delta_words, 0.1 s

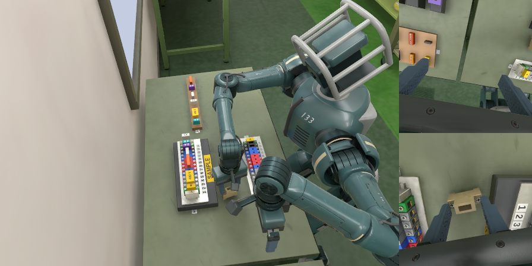R 38 978 642, -1 100 0, -94 -1 -34, 47. L 109 749 382, 0 100 1, -8 -1 100, 110. Base. Camera 1028, -5 73 68, 100 7 0

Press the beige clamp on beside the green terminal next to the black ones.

R right 0 tipaway 0 close 28 L right 0 B500500500
